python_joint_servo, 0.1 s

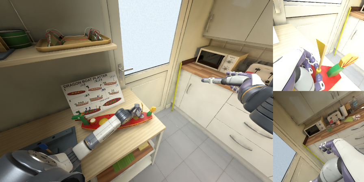R joints 89 48 -69 137 -150 91 -27, 539 -111 489, 71 62 -33, 67 -75 1, 96, tips 15 -12 123, 21 106 124, 4 106 125, -13 107 122, -28 104 102. L joints 9 28 -20 104 17 -49 77, 595 186 70, 36 -61 -71, -84 -54 3, 2, tips 17 -34 106, 19 -57 108, 6 -44 67, -10 -42 59, -21 -41 54. Torso joints 809. Base. Head 24 38. Camera 129 35 673, 72 32 -62, 40 -91 0
right.servo_j([1.561, 0.844, -1.201, 2.384, -2.610, 1.588, -0.475])
right.gripper.move(0.096)
right.move_thumb(0.015, -0.012, 0.123)
right.move_index(0.021, 0.106, 0.124)
right.move_middle(0.004, 0.106, 0.125)
right.move_ring(-0.013, 0.107, 0.122)
right.move_little(-0.028, 0.104, 0.102)
left.servo_j([0.165, 0.493, -0.350, 1.808, 0.289, -0.848, 1.348])
left.gripper.move(0.002)
left.move_thumb(0.017, -0.034, 0.106)
left.move_index(0.019, -0.057, 0.108)
left.move_middle(0.006, -0.044, 0.067)
left.move_ring(-0.010, -0.042, 0.059)
left.move_little(-0.021, -0.041, 0.054)
torso.move(0.809)
base.move(0.000, 0.000, 0.000)
head.move(0.416, 0.663)

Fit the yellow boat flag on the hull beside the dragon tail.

right.servo_j([1.561, 0.844, -1.202, 2.382, -2.610, 1.587, -0.476])
left.servo_j([0.166, 0.493, -0.350, 1.805, 0.290, -0.847, 1.347])
left.gripper.move(0.000)
left.move_thumb(0.017, -0.035, 0.105)
left.move_index(0.019, -0.055, 0.107)
left.move_middle(0.006, -0.044, 0.066)
left.move_ring(-0.011, -0.042, 0.059)
left.move_little(-0.021, -0.041, 0.053)
